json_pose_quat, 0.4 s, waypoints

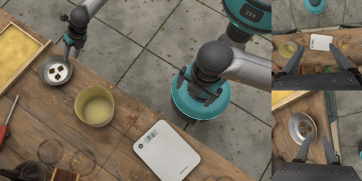R 433 -514 62, 39 -14 -91, -86 31 -41, 36. L 401 -10 374, 0 0 -100, 0 100 0, 80. Camera 688 6 1115, -26 -19 -95, -58 82 -1
{"right": {"position": [0.433, -0.514, 0.062], "rotation": [0.122, -0.561, 0.801, -0.170], "gripper": 0.036}, "left": {"position": [0.401, -0.010, 0.374], "rotation": [0.000, -0.001, 1.000, 0.000], "gripper": 0.080}}

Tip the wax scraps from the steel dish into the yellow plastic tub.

{"right": {"position": [0.448, -0.518, 0.029], "gripper": 0.002}}
